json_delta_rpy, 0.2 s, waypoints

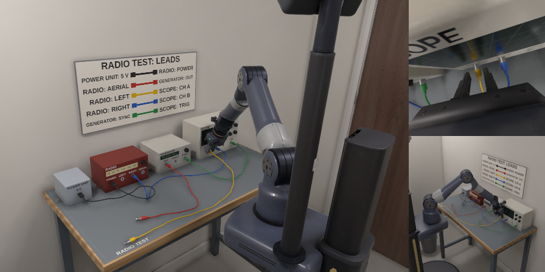R 612 -319 56, 45 -6 -89, -13 -99 1, 31. Base. Camera -333 875 744, 59 -72 -37, -76 -65 4

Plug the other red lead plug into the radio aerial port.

{"arm": {"position": {"x": -19.5, "y": 23.9, "z": 18.1}, "rotation": {"roll": 0.0, "pitch": 0.1, "yaw": 3.0}}, "base": {"forward": 0.1, "left": 0.0, "turn_left": 0.0}}
